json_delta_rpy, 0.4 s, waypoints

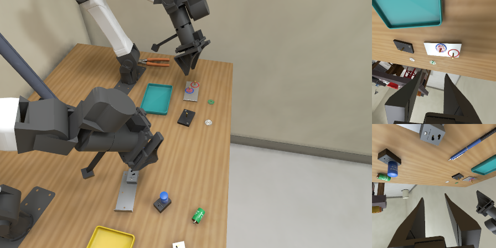R 321 -70 128, 46 59 -66, -78 63 3, 48. L 308 318 105, 52 -21 -83, 15 98 -15, 52. Camera 479 -326 597, -16 62 -77, 95 30 4

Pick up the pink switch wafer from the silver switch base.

{"right": {"position": {"x": -40.1, "y": 113.4, "z": 8.1}, "rotation": {"roll": 3.4, "pitch": -5.5, "yaw": 15.8}, "grip": 0.59}, "left": {"position": {"x": -10.9, "y": 6.7, "z": -22.2}, "rotation": {"roll": 6.0, "pitch": -5.3, "yaw": -17.4}, "grip": 0.64}}
